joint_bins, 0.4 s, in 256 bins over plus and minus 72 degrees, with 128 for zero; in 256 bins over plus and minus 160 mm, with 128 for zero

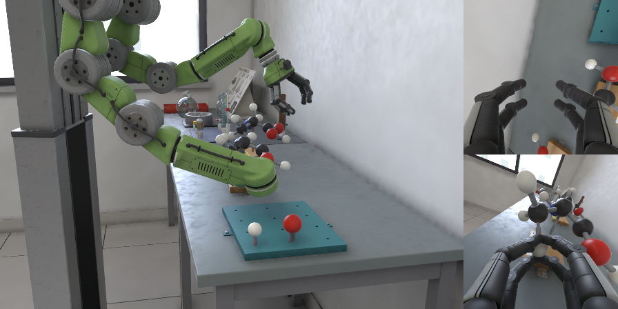R joints 1 -11 46 37 116 -122 1, 401 36 64, -21 95 -22, 90 28 34, 0, tips 20 -3 144, 18 6 145, -18 2 145, -18 -7 146. L joints -5 -29 85 67 35 -109 64, 568 152 237, 54 -5 -84, -78 -42 -47, 47, tips 18 31 146, 18 -31 146, -18 -31 146, -18 31 146. Torso joints 741. Base. Camera 448 -1222 444, -6 97 -26, 100 6 0

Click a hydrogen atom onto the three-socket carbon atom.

126 125 131 131 128 130 130 0 128 128 128 128 128 128 128 128 128 128 128 128 128 128 128 128 128 128 128 95 128 128 128 128 128 128 128 128 128 128 128 128 128 128 128 128
